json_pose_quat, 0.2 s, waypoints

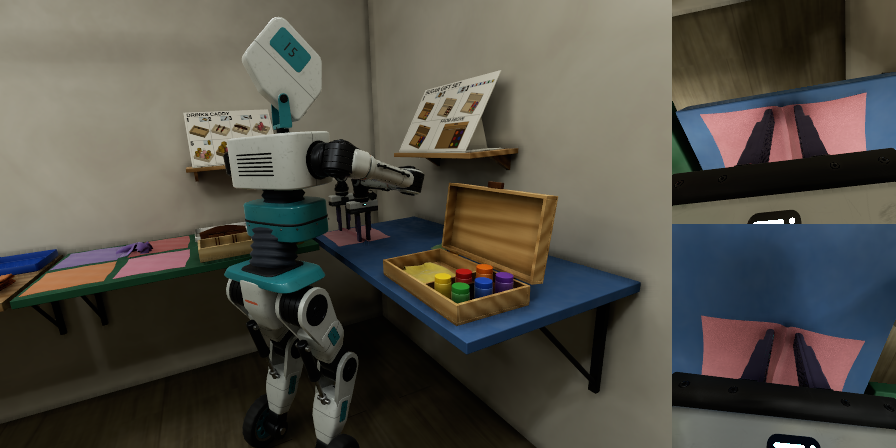R 439 -49 813, 0 0 -100, -86 52 0, 31. L 558 144 813, 0 0 -100, 85 -52 0, 32. Base. Camera -766 -864 1234, 76 61 -23, 61 -79 -8
{"right": {"position": [0.439, -0.049, 0.813], "rotation": [0.001, -0.491, 0.871, 0.000], "gripper": 0.031}, "left": {"position": [0.558, 0.144, 0.813], "rotation": [0.000, -0.872, -0.490, -0.002], "gripper": 0.032}, "base": [0.000, 0.000, 0.000]}

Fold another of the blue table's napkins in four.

{"right": {"position": [0.439, -0.050, 0.810], "rotation": [0.000, -0.491, 0.871, -0.002]}, "left": {"position": [0.558, 0.144, 0.810], "rotation": [0.000, -0.872, -0.490, -0.001], "gripper": 0.031}}
